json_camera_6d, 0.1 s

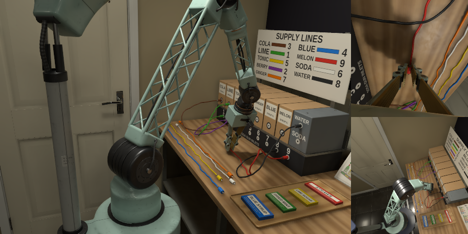R 284 151 1457, -14 79 60, -94 9 -33, 15. Base. Camera 638, 2 -95 -32
{"arm": {"position": [0.284, 0.151, 1.457], "rotation": [0.316, 0.611, -0.725, -0.938, 0.089, -0.334], "gripper": 0.015}, "base": [0.000, 0.000, 0.000]}

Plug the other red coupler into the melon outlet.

{"arm": {"position": [0.287, 0.111, 1.442], "rotation": [0.290, 0.614, -0.735, -0.948, 0.081, -0.306], "gripper": 0.000}, "base": [0.000, 0.000, 0.000]}
